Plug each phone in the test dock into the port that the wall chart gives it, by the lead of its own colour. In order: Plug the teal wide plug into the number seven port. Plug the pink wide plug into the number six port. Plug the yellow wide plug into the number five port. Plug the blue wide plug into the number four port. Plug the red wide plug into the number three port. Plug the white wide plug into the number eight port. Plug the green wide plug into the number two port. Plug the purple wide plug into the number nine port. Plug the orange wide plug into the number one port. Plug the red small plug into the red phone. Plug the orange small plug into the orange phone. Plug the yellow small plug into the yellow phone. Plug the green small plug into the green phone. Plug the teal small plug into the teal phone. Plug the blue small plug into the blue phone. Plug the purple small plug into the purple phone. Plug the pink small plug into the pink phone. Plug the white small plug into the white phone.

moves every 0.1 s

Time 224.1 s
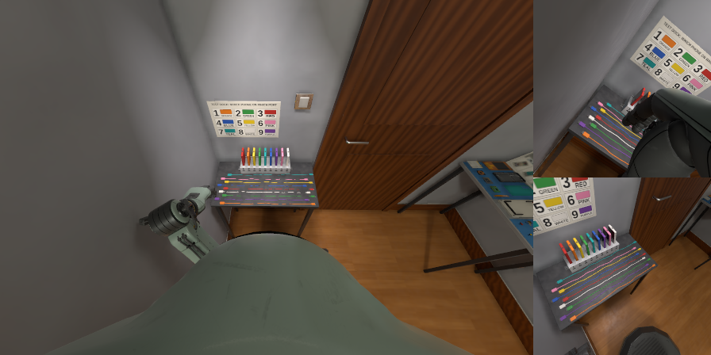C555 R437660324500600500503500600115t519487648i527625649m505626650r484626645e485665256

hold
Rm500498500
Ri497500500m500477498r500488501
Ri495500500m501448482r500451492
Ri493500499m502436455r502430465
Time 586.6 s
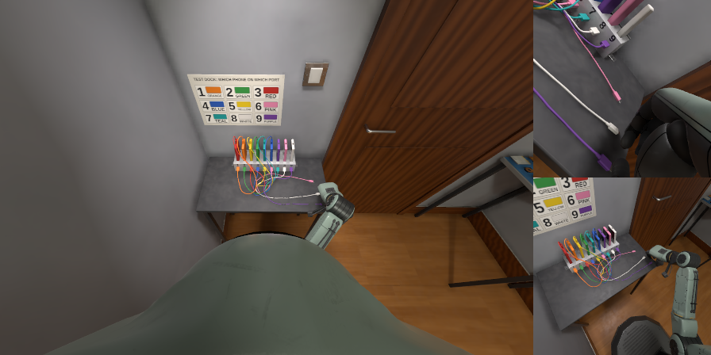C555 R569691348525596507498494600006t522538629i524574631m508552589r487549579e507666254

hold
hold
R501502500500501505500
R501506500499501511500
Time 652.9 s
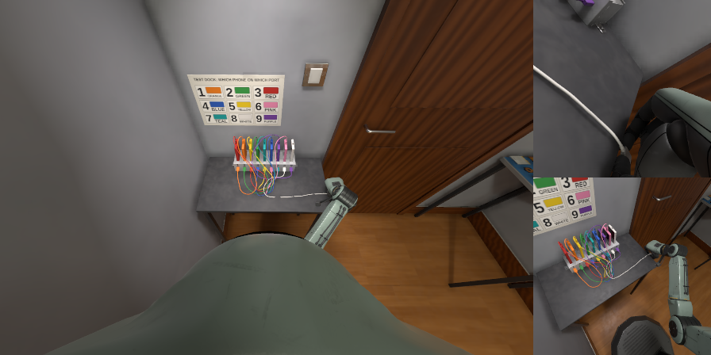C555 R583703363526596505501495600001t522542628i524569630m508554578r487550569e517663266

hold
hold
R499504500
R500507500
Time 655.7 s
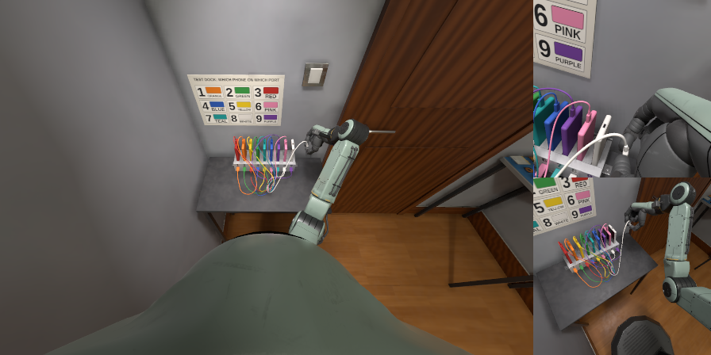C555 R543646394460592504510499600000t522543628i525569631m508554576r487551568e532644300

R476500532501501507500
R480507532501501506500
R483512531501501504500
R486516525501501502500
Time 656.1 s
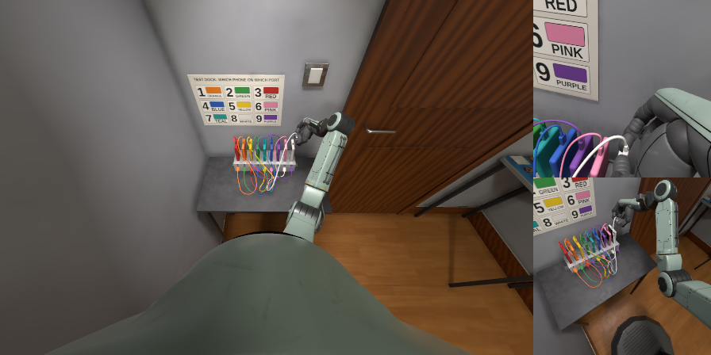C555 R533648408452587505510501599000t522543628i525569631m508554576r487551568e529640307

R489518518501501501500
R492520509501501501500
R496520503
R498513500
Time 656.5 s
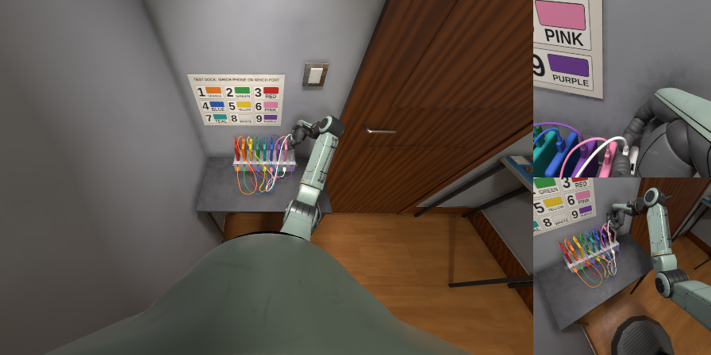C555 R530656414450587505511501599000t522543628i525569631m508554576r487551568e527640307

R500504500
hold
hold
hold
R504500501501501504500
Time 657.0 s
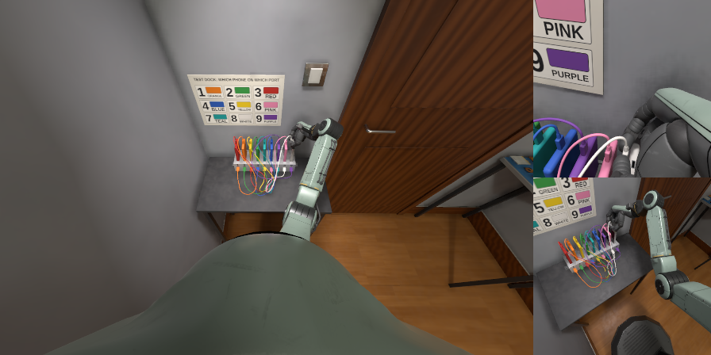C555 R530657414450587506511500599000t522543628i525569631m508554576r487551568e526641307

R508499501503503507500
R509500501503503507500
R507502501502502505500
R504504501501501503500
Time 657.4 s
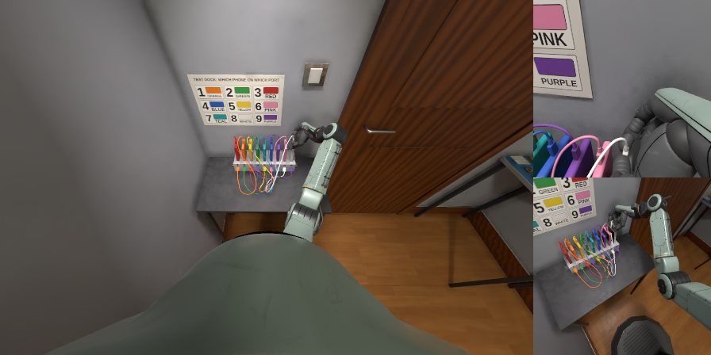C555 R532657415443581511515497599000t522543628i525569631m508554576r487551568e528641305

R501505500
R500506500
R500506500
R500508500
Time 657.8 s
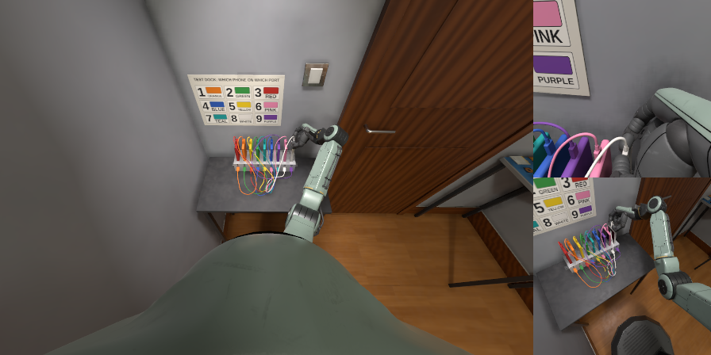C555 R533658415442581511515497599000t523542628i525569631m508554576r487551568e529642305

R499509500
R499509500
hold
hold
R500509500
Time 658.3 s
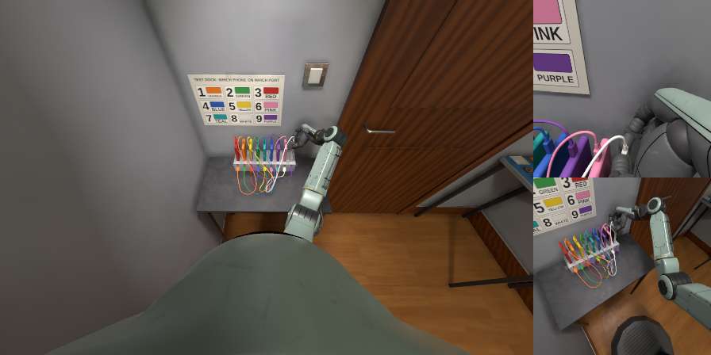C555 R533659415442581512515497599000t524542628i525569630m508554576r487551568e529642305

R500511500
R499513500
R499514500
Rt501515494
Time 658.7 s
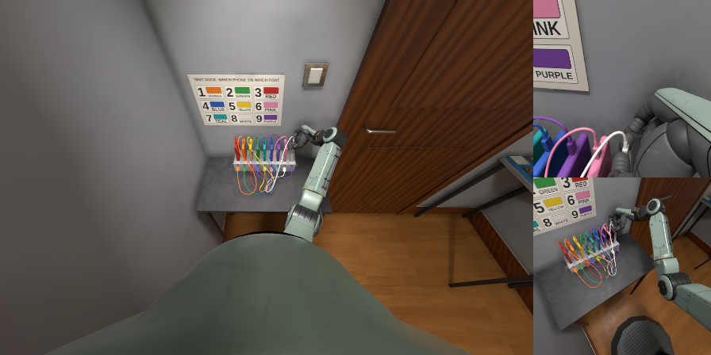C555 R533661415442581512515497599000t525544626i525568630m508554576r487551568e529642304

hold
hold
hold
R500507499
R500504499
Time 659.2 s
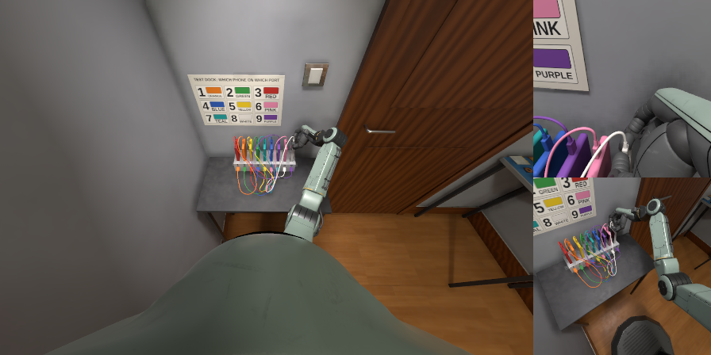C555 R533661415442581512515497599000t525544627i525568630m508554576r487551568e529642304

R500502500
R500501500t500511496i502486493
R499501500t500504499i501495498
Rt501500500i501500500
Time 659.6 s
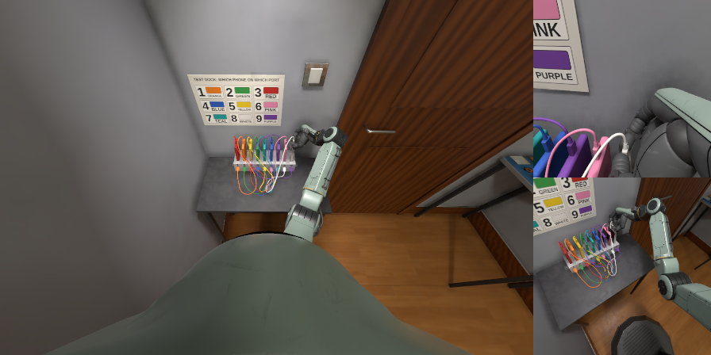C555 R533660415442581511515497599000t524543628i525569631m508554576r487551568e529642304

Rt501500499i501501499
Rt501500499i500501499
Rt500499499
Rt500498500i500502500
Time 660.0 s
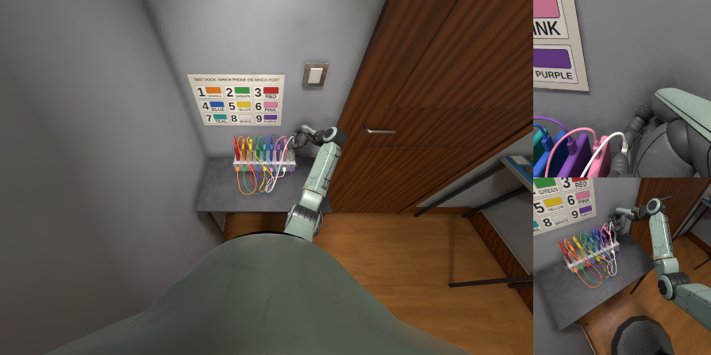C555 R533661415442581511515497599002t525541627i525570630m508554576r487551568e529642304

Ri499502500
hold
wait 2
Ri501499500
R500499500500500499500
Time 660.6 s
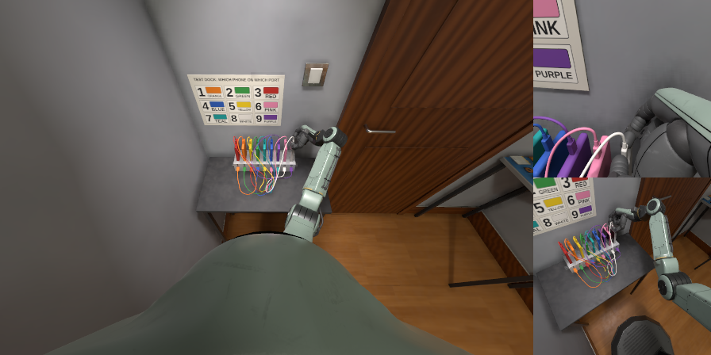C555 R533661415442581511515497599004t525540627i525572630m508554576r487551568e528642304

R501497500499499495500
R501496500497498491500
R501495501497498489500t499500500i499502500m500499505r500498505
R501495500497497489500t498500501m500500507r500499506
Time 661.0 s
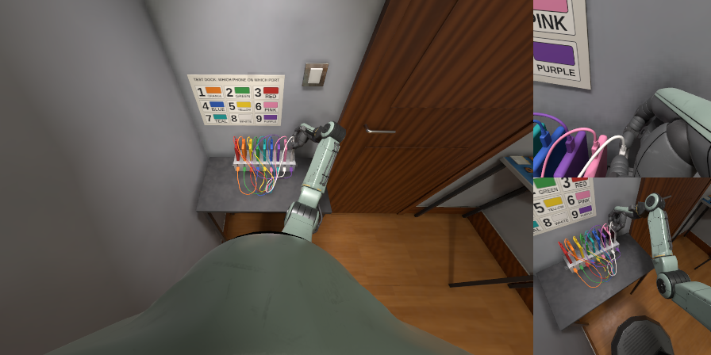C555 R534659415451587507513499599004t525540627i525572630m508553577r487551569e528641306

Rm500499507r500499506
Rr500499503
Ri500501500
hold
Rt499501501i500499501m500500506r500499505
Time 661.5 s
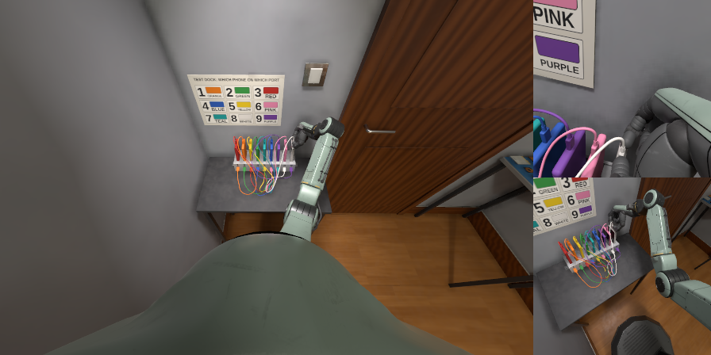C555 R534659415456590505511500599004t523540628i524573630m508552584r487549575e527640308

Rt499504501i500496501
hold
Rt499501500i500495500
R500500500500500499500t500502498i500497498
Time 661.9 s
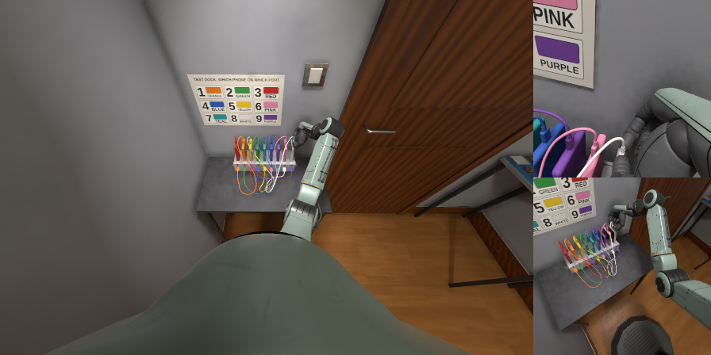C555 R534659415456590505511500599000t522542629i524570631m508552590r487548579e527640308

Rt501509495i502491495m500500497r500501497
Rt502516491i503486491m500499496r500500496
Rt502517491i503484491
Rt503518491m500500496r500500497
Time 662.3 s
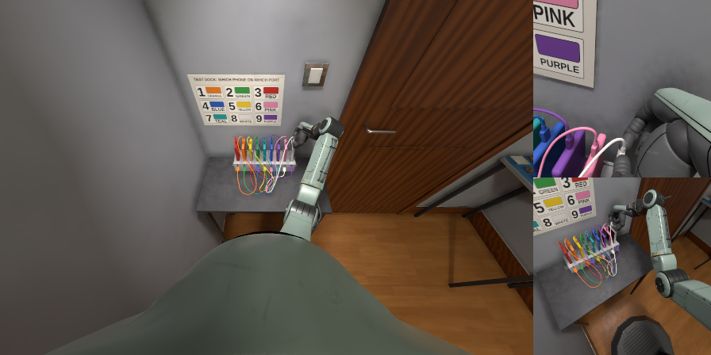C555 R534659415457590505511500599000t522543628i525569630m508552586r487548576e527640308

Rm500500496r500500497
Ri500484490m500500496r500500497
Rm500500496r500501497
Ri500483490m500500496r500501497
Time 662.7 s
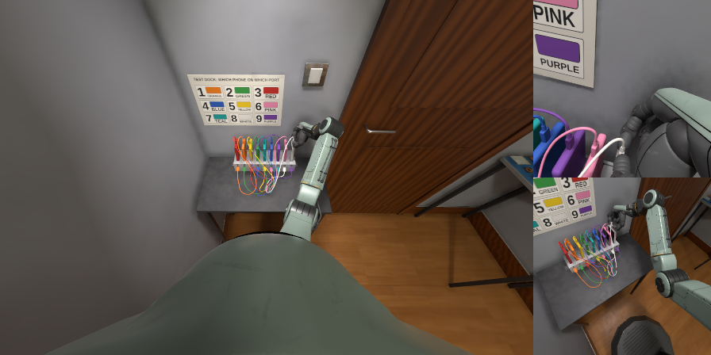C555 R534659415457590505511500599000t522543628i527569631m508552581r487549572e527640308

hold
Rm500501497r500501497
hold
R500501500
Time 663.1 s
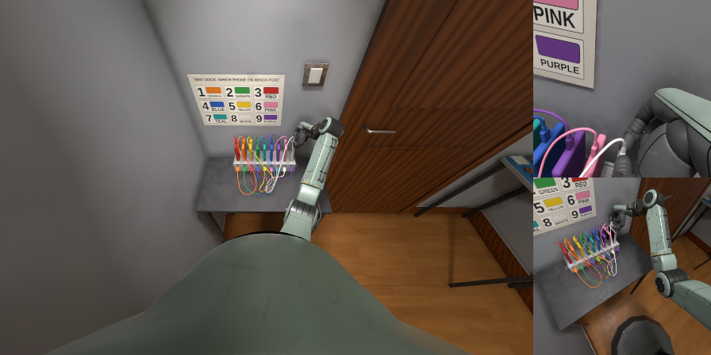C555 R534659415457590505511500599000t521543629i524569631m508553577r487550569e527640308

R500504500m500501498r500502499
R500506500
R499508499
R499511500
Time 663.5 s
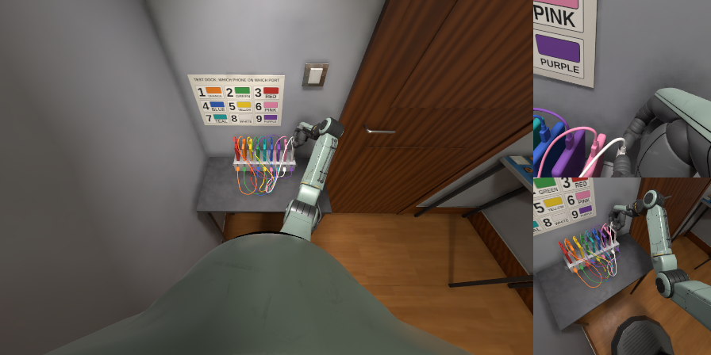C555 R534659415457590506511499599000t522543628i524569631m508554576r487552568e527640308

R500512500
R499513499
hold
hold
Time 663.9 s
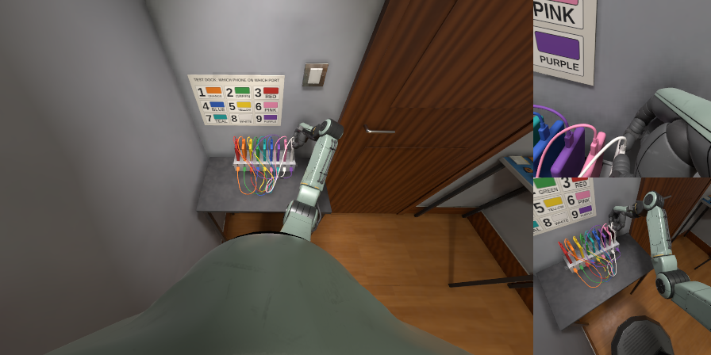C555 R534660415457590506511499599000t523543628i524569631m508554576r487552568e527640308

hold
R499508500t501511495i502489494
R499505500t500502499i500498499
R500502500t500499500i500501500
R500500500
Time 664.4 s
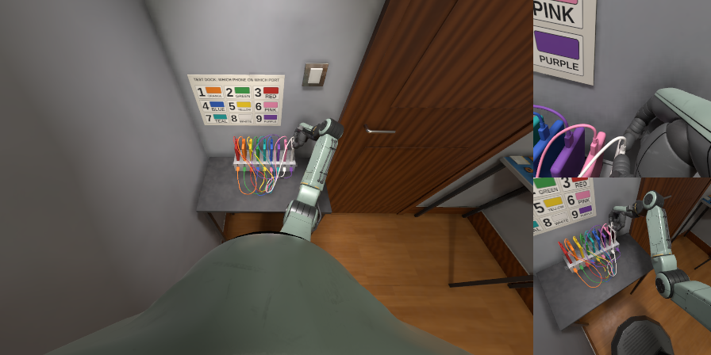C555 R534660415457590505511499599001t523542628i524569630m508554576r487552568e527640307

R500499500t500499500i500501500
R500498500t500499500i500501500
R504494500t500498500i500502500
R509489500t500498500
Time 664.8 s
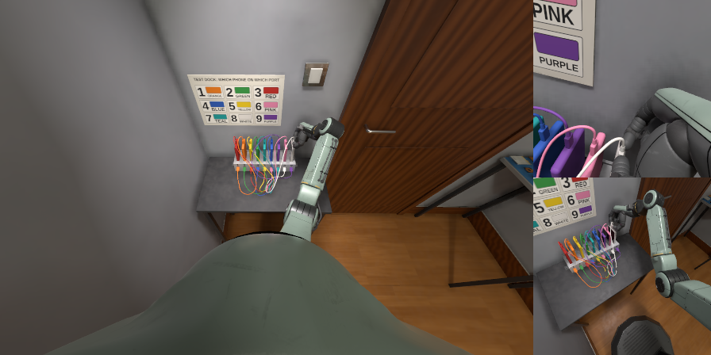C555 R535659414457590505511500599003t523540628i524571631m508554576r487552568e528639308

R512487500
R512488499i500502500m500499505r500498504
R507492499t499501501m500499507r500499506
Rt499501501m500501508r500499506
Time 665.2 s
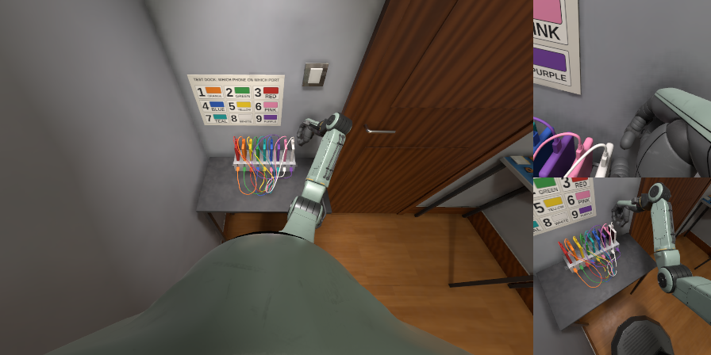C555 R539654414457590505511500599005t523539628i524574631m508553580r487551571e530637309

R499500500t499500501m500500507r500499506
Rm500500506r500498505
R501498499m500499505r500498505
R509491495
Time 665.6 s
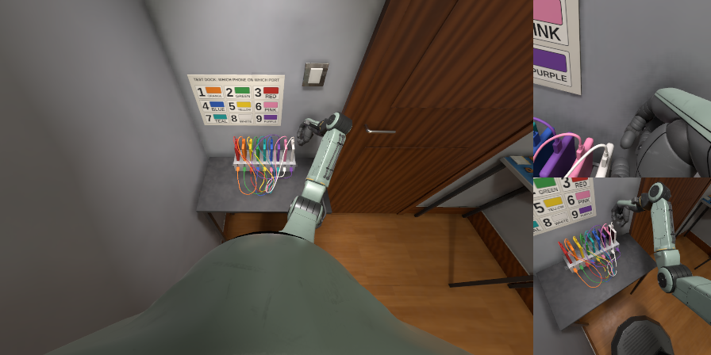C555 R540653414457590505511500599005t522539629i524574631m508553588r487549578e531637309

R517484489
R522482478
R524483469t500498500i499501500
R525486462499499498500t500495500i499505500
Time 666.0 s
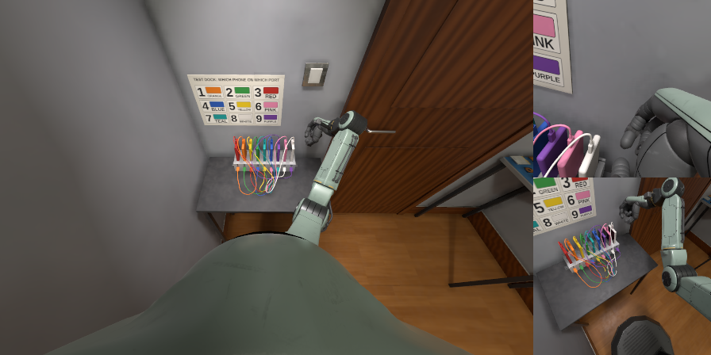C555 R548646405457590506511499599006t522539629i524574631m508552589r487548580e535637306

R524490459499499496500t500492500i499508500
R522496457499498492500t500490500i499510500
R520501456498497489500t500490499i499511499
R519503456498497487500t499490501i498509501
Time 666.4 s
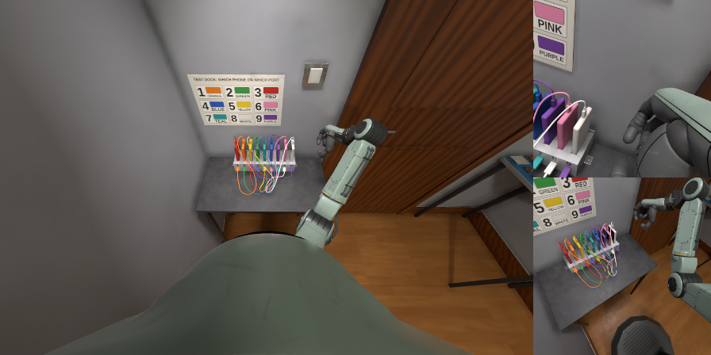C555 R559644386468595504509499600022t522528629i523585631m508552589r487548580e538643298

R519505455498497486500
R519506455498497485500
R518506456498497485500t500499501
R517506459497497487500
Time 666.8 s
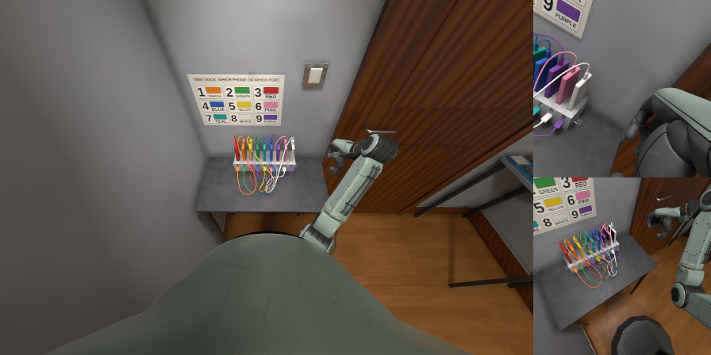C555 R568646366490599502505498600031t521522630i521591632m508552589r487548580e536649288

R514505465497497489500
R508503480498498493500
hold
hold
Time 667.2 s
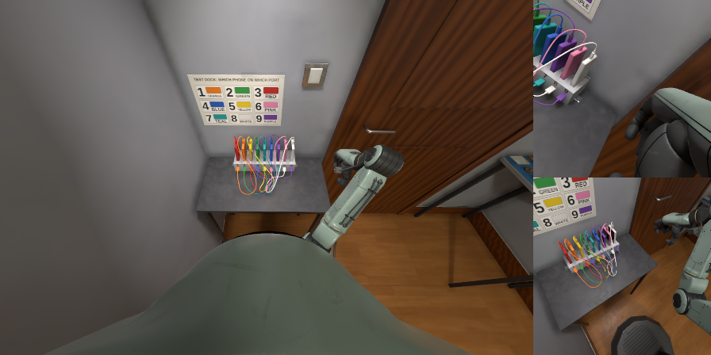C555 R572647357500600500503500600031t521521630i521591632m508552589r487548580e535652283

R500500501
hold
hold
hold
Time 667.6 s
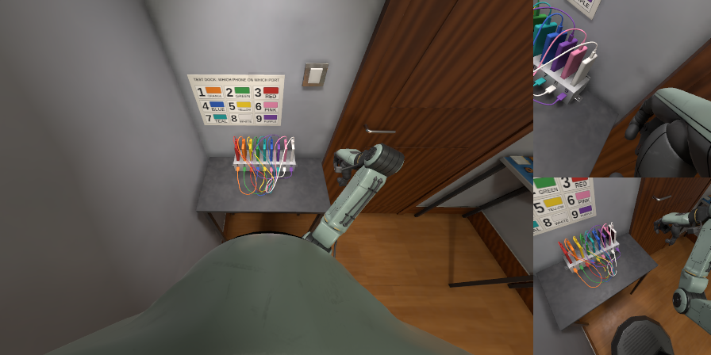C555 R572647357500600500502500600031t521521630i521591632m508552589r487548580e535652283

R500500500
hold
hold
hold
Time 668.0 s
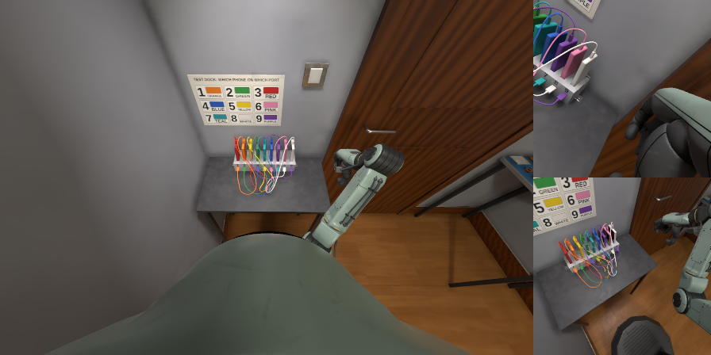C555 R572648357500600500502500600031t521521630i521591632m508552589r487548580e535652283

hold
hold
hold
hold
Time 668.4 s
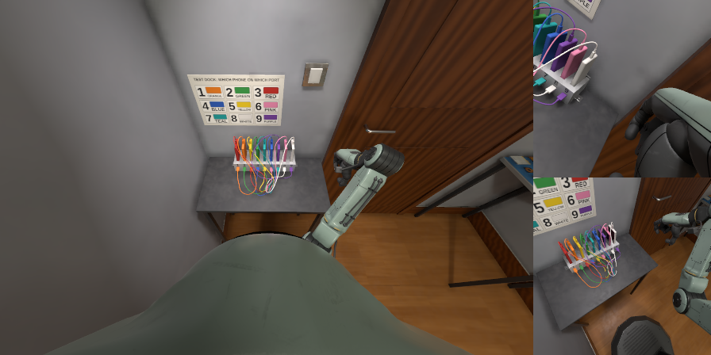C555 R572647357500600500502500600031t521521630i521591632m508552589r487548580e535652283

done
